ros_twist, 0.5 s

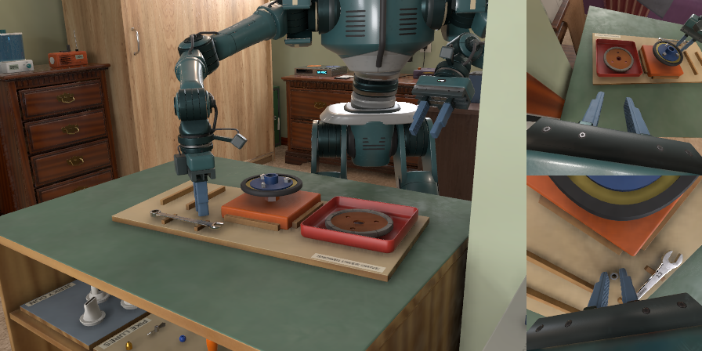R 545 -394 27, 0 1 -100, 92 38 1, 19. L 445 57 158, 55 -45 -70, -64 -77 -1, 36. Base. Camera 1516 -156 396, -95 -11 -30, -10 99 -4

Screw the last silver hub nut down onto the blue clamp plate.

right_twist: {linear: {x: 0.000, y: -0.002, z: -0.003}, angular: {x: 0.00, y: 0.00, z: 0.00}}
right_gripper: {position: 0.007}
left_twist: {linear: {x: 0.000, y: 0.000, z: 0.000}, angular: {x: 0.00, y: 0.00, z: 0.00}}
left_gripper: {position: 0.036}
cmd_vel: {linear: {x: 0.000, y: 0.000}, angular: {z: 0.000}}
